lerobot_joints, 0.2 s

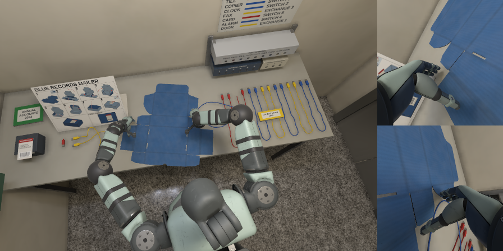R joints 102 13 39 88 42 20 -23, 563 -160 884, -8 -22 -97, 99 6 -10, 81, tips 13 -10 103, 18 89 104, 3 90 105, -11 90 102. L joints 93 25 45 59 21 -14 -67, 644 216 890, -10 4 -99, -88 46 11, 81, tips 13 10 103, 18 -89 104, 3 -90 105, -11 -90 102. Torso joints 821. Base. Camera 117 47 2084, 33 -12 -94, -34 -94 0
{"right_j1.pos": 102.5, "right_j2.pos": 12.9, "right_j3.pos": 38.7, "right_j4.pos": 88.5, "right_j5.pos": 42.1, "right_j6.pos": 20.5, "right_j7.pos": -22.6, "right_grip.pos": 100, "right_thumb_x.pos": 12.5, "right_thumb_y.pos": -10.4, "right_thumb_z.pos": 103.3, "right_index_x.pos": 17.7, "right_index_y.pos": 89.0, "right_index_z.pos": 104.3, "right_middle_x.pos": 3.3, "right_middle_y.pos": 89.6, "right_middle_z.pos": 105.3, "right_ring_x.pos": -10.6, "right_ring_y.pos": 89.9, "right_ring_z.pos": 102.2, "left_j1.pos": 93.3, "left_j2.pos": 25.5, "left_j3.pos": 45.1, "left_j4.pos": 59.0, "left_j5.pos": 20.9, "left_j6.pos": -13.8, "left_j7.pos": -66.8, "left_grip.pos": 100, "left_thumb_x.pos": 12.6, "left_thumb_y.pos": 10.3, "left_thumb_z.pos": 103.3, "left_index_x.pos": 17.7, "left_index_y.pos": -89.0, "left_index_z.pos": 104.3, "left_middle_x.pos": 3.4, "left_middle_y.pos": -89.5, "left_middle_z.pos": 105.3, "left_ring_x.pos": -10.5, "left_ring_y.pos": -90.1, "left_ring_z.pos": 102.1, "t1.pos": 821.0, "forward.pos": 0.0, "left.pos": 0.0, "turn_left.pos": 0.0}

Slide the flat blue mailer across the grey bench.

{"right_j1.pos": 100.9, "right_j2.pos": 12.1, "right_j3.pos": 38.2, "right_j4.pos": 86.8, "right_j5.pos": 41.7, "right_j6.pos": 20.5, "right_j7.pos": -22.8, "right_grip.pos": 100, "right_thumb_x.pos": 12.5, "right_thumb_y.pos": -10.3, "right_thumb_z.pos": 103.3, "right_index_x.pos": 17.8, "right_index_y.pos": 89.0, "right_index_z.pos": 104.3, "right_middle_x.pos": 3.3, "right_middle_y.pos": 89.6, "right_middle_z.pos": 105.3, "right_ring_x.pos": -10.6, "right_ring_y.pos": 89.9, "right_ring_z.pos": 102.2, "left_j1.pos": 90.7, "left_j2.pos": 24.6, "left_j3.pos": 44.9, "left_j4.pos": 56.6, "left_j5.pos": 19.1, "left_j6.pos": -13.8, "left_j7.pos": -66.9, "left_grip.pos": 100, "left_thumb_x.pos": 12.6, "left_thumb_y.pos": 10.3, "left_thumb_z.pos": 103.3, "left_index_x.pos": 17.7, "left_index_y.pos": -89.0, "left_index_z.pos": 104.3, "left_middle_x.pos": 3.4, "left_middle_y.pos": -89.5, "left_middle_z.pos": 105.3, "left_ring_x.pos": -10.5, "left_ring_y.pos": -90.1, "left_ring_z.pos": 102.1, "t1.pos": 821.1, "forward.pos": 0.0, "left.pos": 0.0, "turn_left.pos": 0.0}
